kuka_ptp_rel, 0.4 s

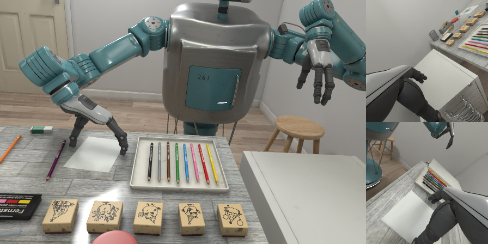R joints 74 47 -27 73 92 -99 -67, 599 -348 18, 0 2 -100, 15 99 2, 96, tips 15 -17 121, 21 111 122, 4 112 122. L joints 96 45 -43 132 67 -115 67, 510 200 166, 0 0 -100, -100 0 0, 96, tips 15 12 123, 21 -106 124, 4 -106 125. Torso joints 91. Camera 1203 -201 380, -90 9 -42, 5 99 9

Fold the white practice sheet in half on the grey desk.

R: PTP_REL {A1 -0.53, A2 -0.05, A3 -0.02, A4 -0.09, A5 -0.14, A6 0.43, A7 -0.40}
